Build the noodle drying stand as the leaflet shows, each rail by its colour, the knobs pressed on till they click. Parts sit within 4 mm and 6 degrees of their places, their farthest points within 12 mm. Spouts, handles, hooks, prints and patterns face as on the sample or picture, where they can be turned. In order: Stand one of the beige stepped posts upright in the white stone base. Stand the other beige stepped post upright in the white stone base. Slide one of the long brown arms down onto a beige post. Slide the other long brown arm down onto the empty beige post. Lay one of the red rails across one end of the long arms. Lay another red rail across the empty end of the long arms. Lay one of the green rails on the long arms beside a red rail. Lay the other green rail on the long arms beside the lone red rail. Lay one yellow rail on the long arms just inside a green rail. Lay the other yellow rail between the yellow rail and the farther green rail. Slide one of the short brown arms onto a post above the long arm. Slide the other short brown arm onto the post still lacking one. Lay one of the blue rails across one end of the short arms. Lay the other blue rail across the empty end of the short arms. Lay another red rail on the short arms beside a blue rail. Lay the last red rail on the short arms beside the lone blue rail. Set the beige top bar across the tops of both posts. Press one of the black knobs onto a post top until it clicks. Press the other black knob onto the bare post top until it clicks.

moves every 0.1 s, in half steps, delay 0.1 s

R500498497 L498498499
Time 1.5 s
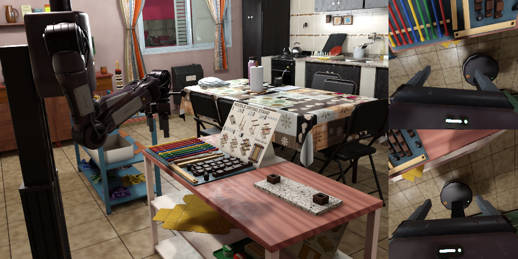C516 R460598604500600500523500403110e405576540 L433621707500600500523500403110e376578637

B501500503
B503501511
R498500499 B506502522
B509503533
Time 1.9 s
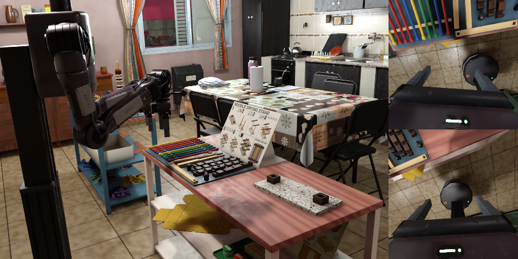C516 R461598606500600500525500403110e406576541 L430620709500600500525500403110e376578638

B511503543
B514504552
B516505560
L498498496 B517506566
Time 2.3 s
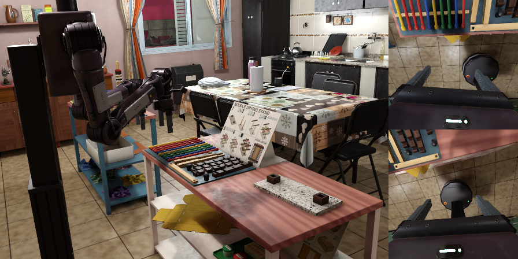C516 R460598625500600500541500409110e418576552 L413621721500600500541500409110e371578642

B518507571
B520507574
B520507576
B520507577
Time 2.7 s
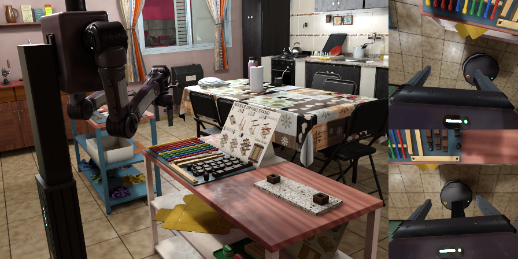C516 R455598649500600500560500420110e430576569 L387621732500600500560500420110e364578645

B520507575
B519506572
B517506568
B516506563
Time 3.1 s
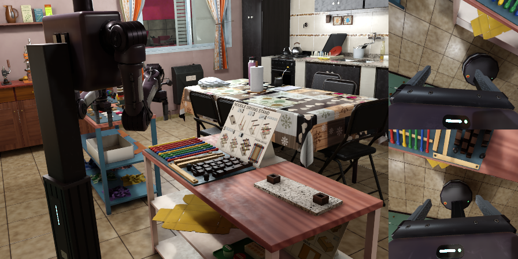C516 R446598669500600500575500434110e437576583 L363621737500600500575500434110e359578647

B514505555
B512504546
B510503537
B507502527
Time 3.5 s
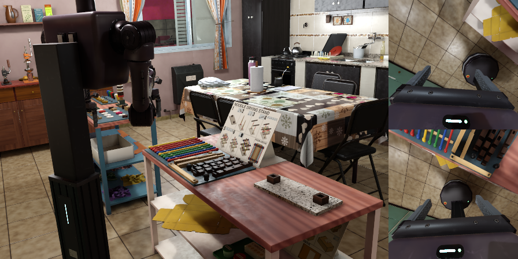C516 R435598684500600500585500447110e440576598 L342621737500600500585500447110e352578647

B504501516
B502500506
hold
hold
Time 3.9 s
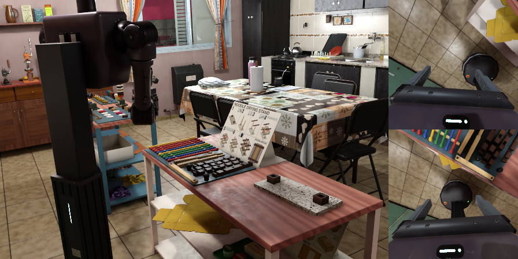C516 R432598687500600500587500451110e441576603 L337621736500600500587500451110e351578647

hold
hold
R501500498
R509502501500502500500
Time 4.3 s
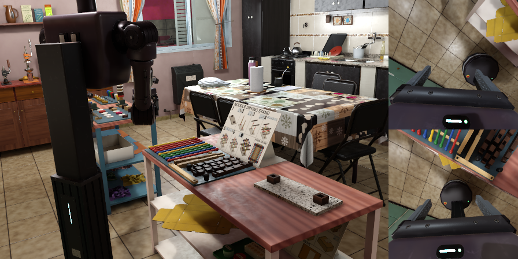C516 R432598687500600500587500451110e441576603 L338621736500600500587500451110e351578647

R525508510500504497500
R547516524498508493500
R570522536496514492500
R590526546496518492500e526490546
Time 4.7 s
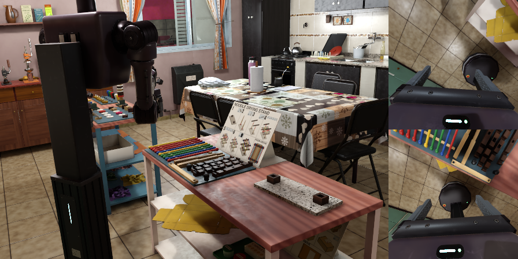C516 R440601691503600498584496446110e444576606 L337621736500600500587500451110e351578647

R607526551498522493500e530486551
R618522552496526495500e538480557
R625518549497526498500e544472562
R626512545498526499500e547468561 L501498496
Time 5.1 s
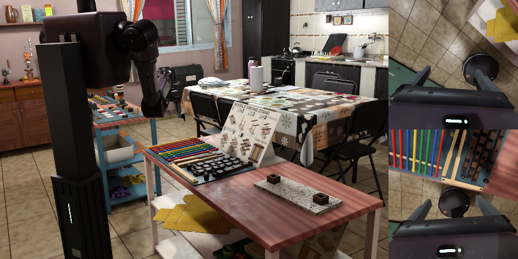C516 R464607703507600493573490433110e451573617 L337621737500600500587500451110e351578647

R621506541500528503500e545464560
R608502539501526506500
R590498533501524508500
R573494526503520510500
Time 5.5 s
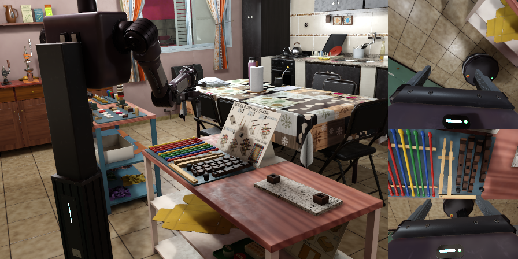C516 R489609713502600491559492419110e460565630 L338621736500600500587500451110e351578647

R555492523505516511500
R539492518506514509500
R525492513504510508500
R514494508504506505500
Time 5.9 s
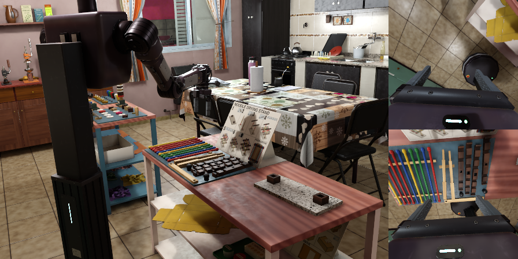C516 R500607718492600494548498413110e466558638 L338621736500600500587500451110e351578647

hold
R501498498500500500500
hold
hold
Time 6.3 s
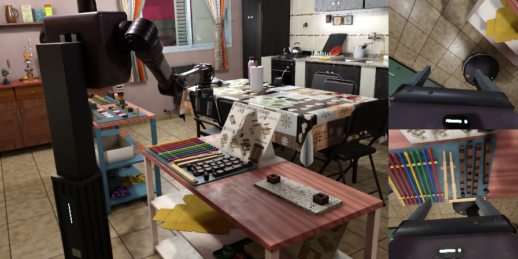C516 R502607719491599495547500412110e468555640 L338621736500600500587500451110e351578647

hold
hold
hold
R500496493
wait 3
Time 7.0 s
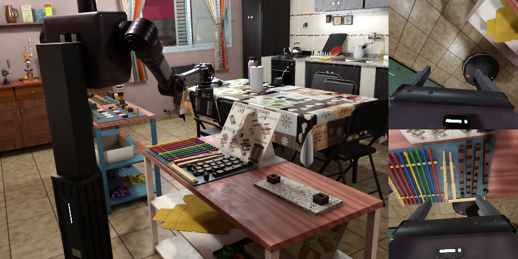C516 R502607719491599495547500412110e467556640 L338621736500600500587500451110e351578647

R500500497 L501500498
R500508497e502506504 L500508497e499510504
R500520497e502518504 L500520497e499524504
R501532496e503530502 L501532498e498534503
R501540496e505534504 L501540498e498538503
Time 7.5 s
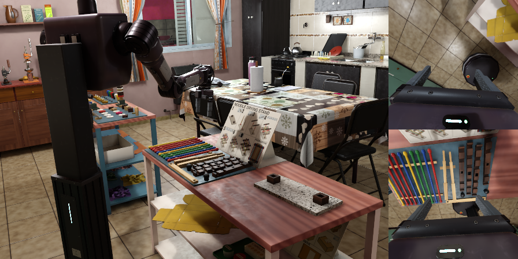C516 R501609719491599495547500412110e467558640 L337623736500600500587500451110e351580647

R500550497e505536504 L500548497e498540503
R500548497e505536504 L501548496e499540502
R500540497e503536502 L501540496e498540503
R501536496e502536504 L500536497e498540503
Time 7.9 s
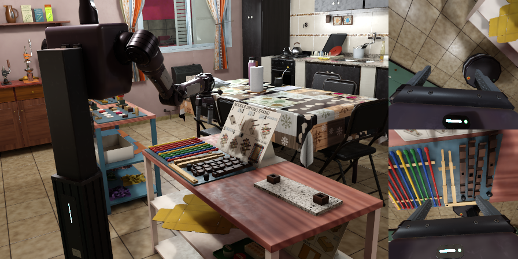C516 R502621719491599495547500412110e467569640 L338635736500600500587500451110e351591647

R500534497e502536504 L500534497e498540506
R500536497e504534505 L501536498e498540506
R500538497e504534505 L501538498e499540504
R501540496e503536502 L501538498e499540504
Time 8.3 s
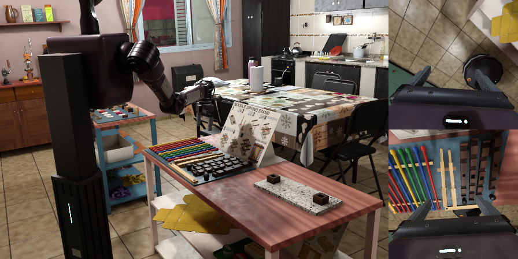C516 R501628719491599495547500412110e467576640 L338643736500600500587500451110e351598647

R500538497e502536504 L500538497e498540503
R500536497e504534505 L500538497e498540503
R500538497e504534505 L500538497e498540503
R500538497e502536504 L501538498e499540504
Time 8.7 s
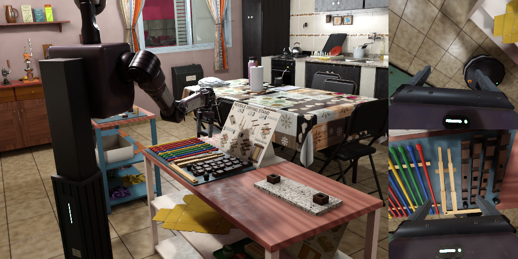C516 R501638719491599495547500412110e467585640 L338652736500600500587500451110e351607647

R501538498e502536504 L501536498e499540504
R500538497e503536502 L500538497e499540504
R500534497e503536502 L500534497e498540503
R501524496e502534504 L501524498e498540506
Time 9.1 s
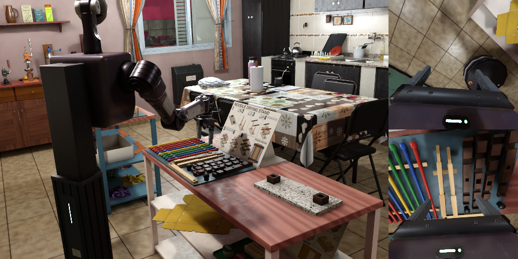C516 R501647719491599495547500412110e467594640 L338661736500600500587500451110e351616647

R500512497e502518504 L501510498e498524506
hold
R500498497
hold
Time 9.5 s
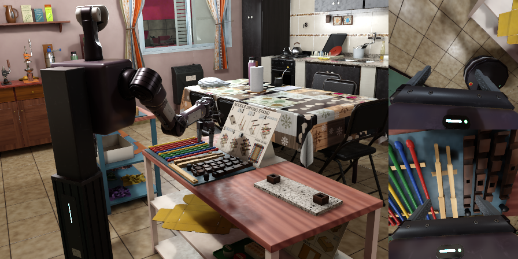C516 R501650719491599495547500412110e467599640 L338664736500600500587500451110e351621647

hold
hold
R501508498500500500460
R500516497500500500460
R500520497500500500460
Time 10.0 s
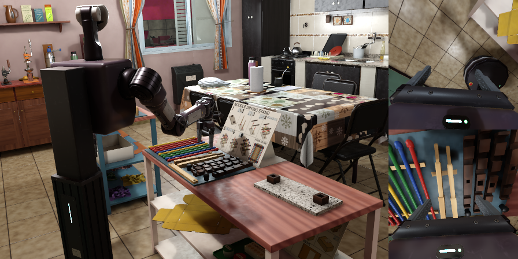C516 R502651719491599495547500412110e467599640 L338664736500600500587500451110e351621647

R500522497
R501522498500500500460
R500520497500500500460
R498520499503498500463
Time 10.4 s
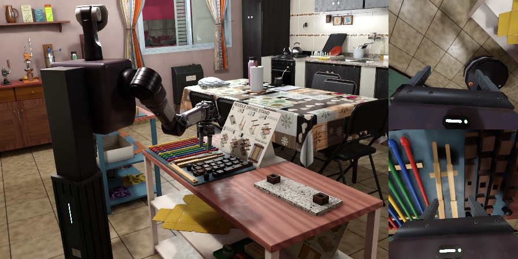C516 R501656719491599494547499412069e468599640 L338664736500600500587500451110e351621647

R500522497
R500520497500500500500
R500520497
R501520498
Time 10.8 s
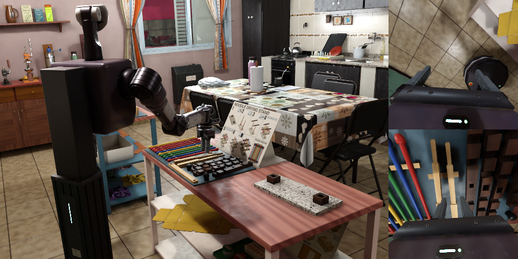C516 R501661719491599495548500412032e468599640 L338664736500600500587500451110e351621647

R501520498
R500520497
R498520496
R500524497
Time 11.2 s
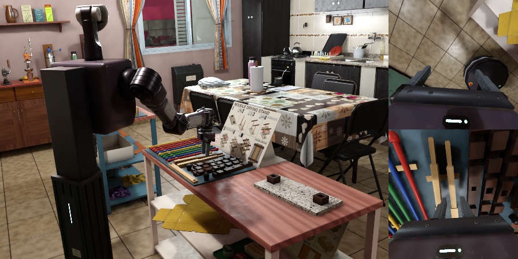C516 R501666719491599495548500412032e469598640 L338664736500600500587500451110e351621647

R500528497
R501528498
R500522497
R500512497
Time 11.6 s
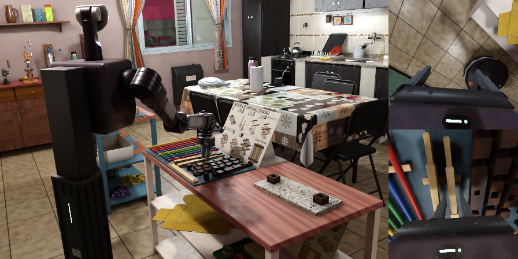C516 R501672719491599495548500412032e470596642 L338664736500600500587500451110e351621647

hold
hold
hold
hold
R498498496500500500468 L499498504503500500500
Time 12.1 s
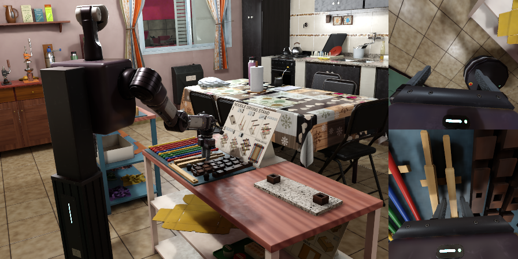C516 R501674719491599495548500412032e470596642 L338664736500600500587500451110e351621647

R498496496 L499498512506500499500
R498482496 L498498513509500501500
R501464496 L499498512509500501500
R503452492503500500500 L499496512509500501500
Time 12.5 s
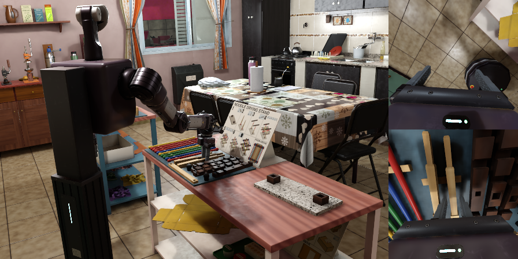C516 R501670719491599495548500412016e469597641 L337664739500600505587503451110e351621647

R508446489502500497500 L499496514510500500500
R522448484503502492500 L499496514512500501500
R538456478505506489500 L499496514509500501500
R550462469506508485500 L499496512507500500500
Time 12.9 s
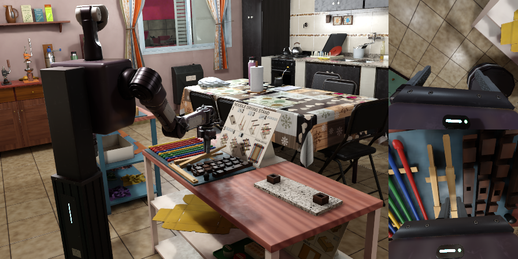C516 R505660717495600497547500412015e468601637 L337664743499599512587507451110e351621647

R562464463505510479500 L499496512507500500500
R573468451506514475500
R584468442506516472500 L500498500
R586468436503518472500
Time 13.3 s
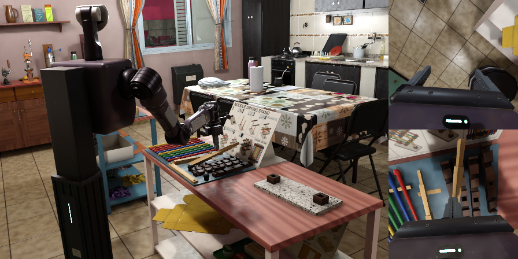C516 R522652706515599502536497407000e474608624 L337663745499599515587508451110e351621647

R565476448501514478500
R528490476
R504498495500502497500
hold
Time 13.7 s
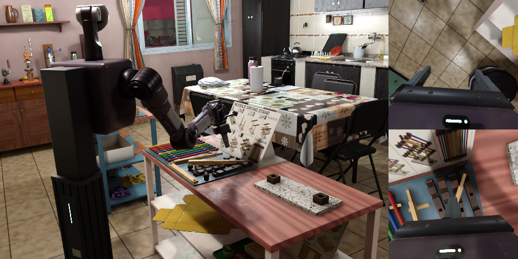C516 R530649700524597501530494405000e478609618 L337663745499599515587509451110e351621648

hold
hold
R497504498502504504532
R493512500505508506500
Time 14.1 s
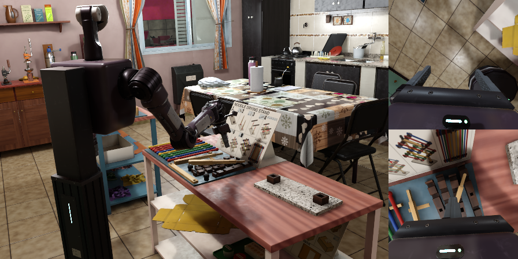C516 R530649700525597501529494405000e478609618 L337663745499599515587509451110e351621648

R487516501506510509500
R487516501508514513500
R486514499508516516500
R484514498505516516500
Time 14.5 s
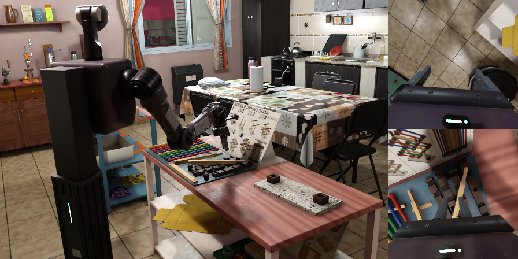C516 R528652700516599504520501402032e475610620 L337663745499599515587509451110e351621648

R485514497504514515500
R485510497504514515500
R483508493503514517500
R481506491501514516500
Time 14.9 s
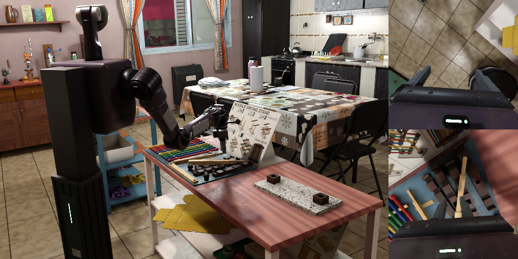C516 R525655700505600506508506401032e471610622 L337663745499599515587509451110e351621647

R483504490498512516500
R484502488497512518500
R482498487494512518500
R482498487493508517500
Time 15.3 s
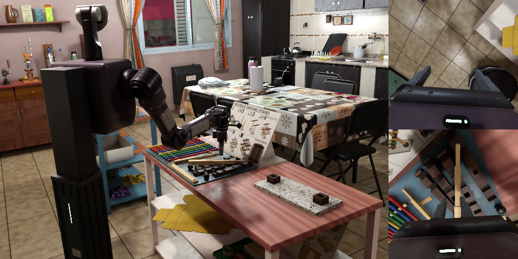C516 R520656698490599504497504400032e468609626 L337663745499599515587509451110e351621647

R485498487496506512500
R490498490497504508500
R491498491496502505500
R495498494
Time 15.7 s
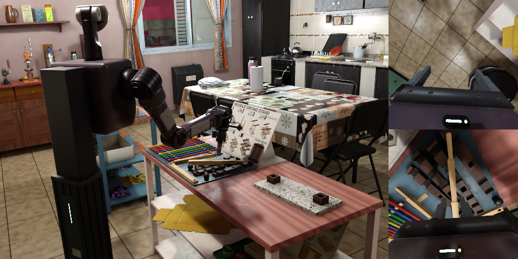C516 R518656696483599501493500400032e467609627 L337663745499599515587509451110e351621647

hold
hold
hold
hold
R500498497
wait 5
R498500499
hold
hold
hold
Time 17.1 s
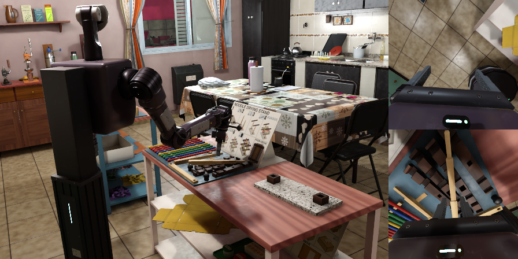C516 R517656696483599501493500400032e467609627 L337663745499599515587509451110e351621647

R500512500500502503500
R500528500
R500540500500500503500
R501542498
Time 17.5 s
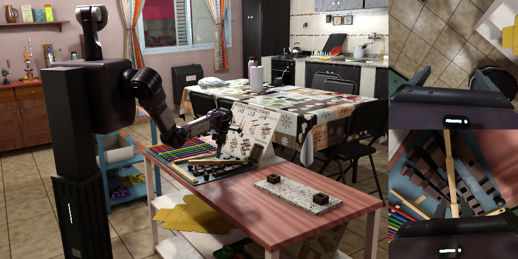C516 R517662696481598501493500400032e467608627 L337663745499599515587509451110e351621648

R500536497
R500526497
R500514497
hold
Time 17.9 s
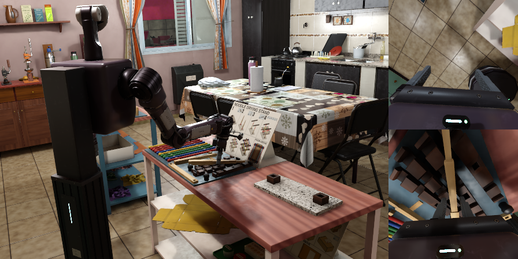C516 R517668696481598501493500400032e468608628 L337663745499599515587509451110e351621647

hold
hold
hold
R498498499500500500468
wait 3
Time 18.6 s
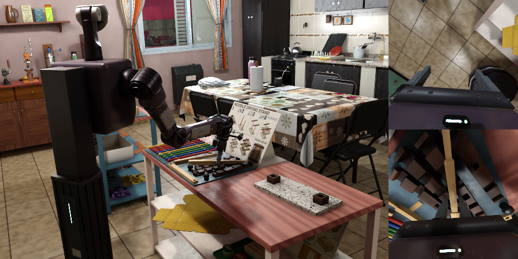C516 R517668696481598501493500400018e468608628 L337663745499599515587509451110e351621647

hold
hold
R500492497
R500482497
R500470497
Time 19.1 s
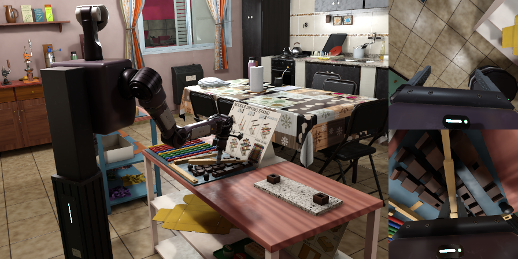C516 R517667696481598501493500400015e468608627 L337663745499599515587509451110e351621647

R498458499
R498456499
R501464498
R501478498
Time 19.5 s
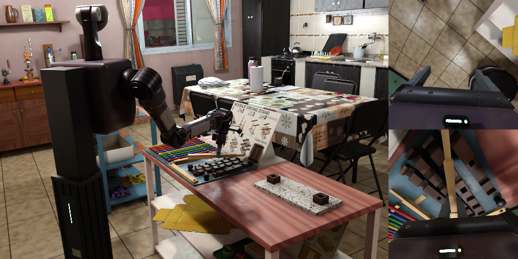C516 R517658696481598501493500400015e467608627 L337663745499599515587509451110e351621647

R500490497
hold
hold
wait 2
R510498497504502495500
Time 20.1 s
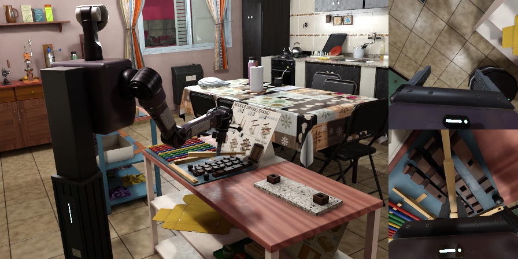C516 R517657696481598501493500400015e467608628 L337663745499599515587509451110e351621647

R520496497505504489500
R530492492509504481500
R542488486509506474500
R552482476507510470500
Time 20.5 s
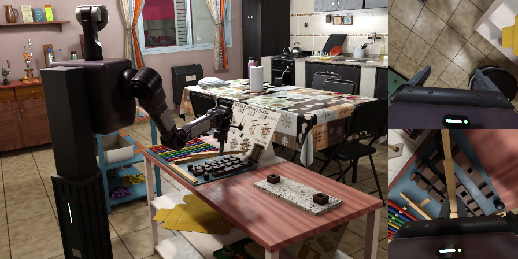C516 R523657695492599506490505401015e467610625 L337663745499599515587509451110e351621647

R562476466504512468500
R569470453499512467500
R573468444496514468500
R575466438492514470500
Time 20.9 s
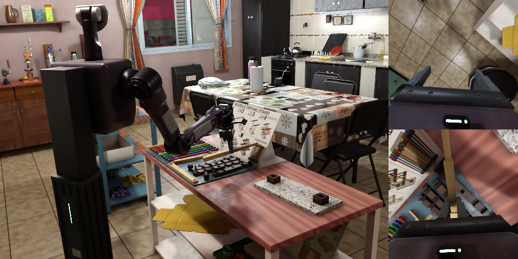C516 R537651687518598507483510402015e472613614 L337663745499599515587508451110e351621647

R574464433491516471500
R572464429490516470500
R572464429490516470500
R571466426488518472500
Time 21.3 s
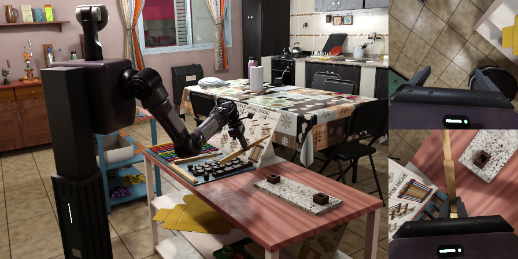C516 R553644672540592496474508404015e483612601 L337663745499599515587509451110e351621648

R570466425486518472500
R568466423484518474500
R568466423484518474500
R567466422486518472500
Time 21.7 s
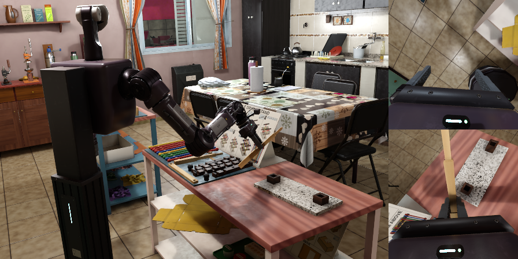C516 R569636656557580480462505408015e495604589 L337663745499599515587509451110e351621648

R566466419484518474500
R564468418485520477500
R563470417485520477500
R560472415483520475500
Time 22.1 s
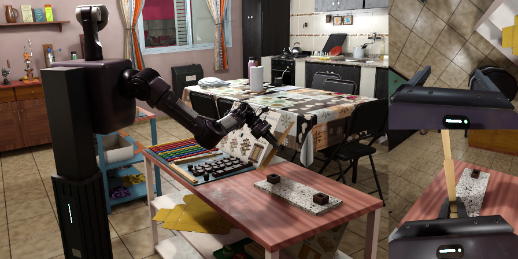C516 R586629635567562460448502415015e506592579 L337663745499599515587509451110e351621648

R558474411482522477500
R554476408483522480500
R550478408483522480500
R547482408483524480500
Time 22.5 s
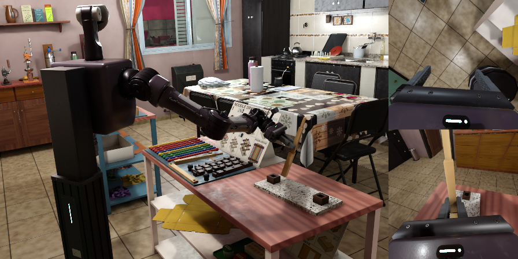C516 R598625618568546443436501423015e510585576 L337663745499599515587509451110e351621648

R544484409483524483500
R539488412483520485500
R533492420485518487500
R526498430487516491500
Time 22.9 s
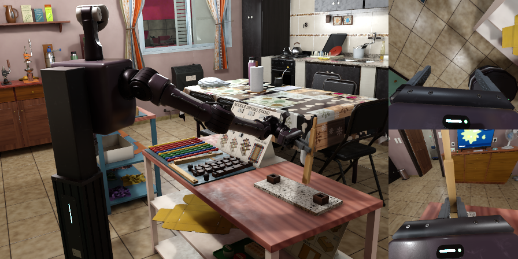C516 R608622598562529427424500435015e513579577 L337663745499599515587509451110e351621648

R521502441490514493500
R513502455492510494500
R508500469495506496500
R504500481
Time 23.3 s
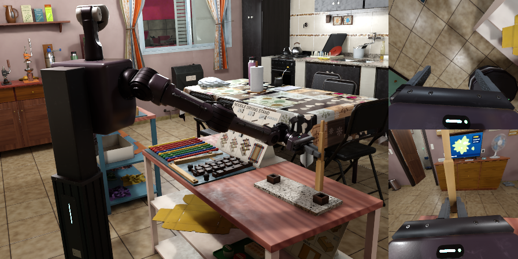C516 R613623586556520420418500443015e514579581 L337663745499599515587509451110e351621648

R501500488498502499500
hold
hold
hold
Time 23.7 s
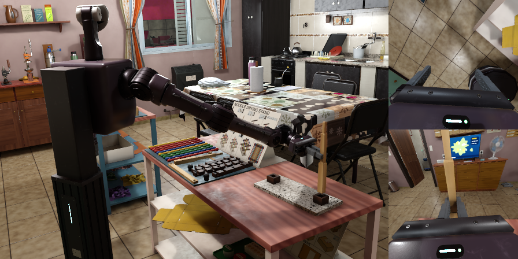C516 R614624584555519419417500444015e514580582 L337663745499599515587509451110e351621648

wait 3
R496496499
R493494500
hold
hold
